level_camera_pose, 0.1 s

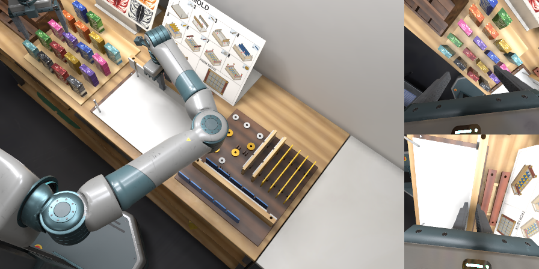R -130 1246 762, 0 100 0, 64 0 77, 22. L -558 1156 924, 0 100 -1, 98 0 21, 128. Camera 1379, 0 91 41, 100 0 0
R468812440500600500564500577022 L361789481500600499598500521128

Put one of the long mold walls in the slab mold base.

R468821440500600500564500577000
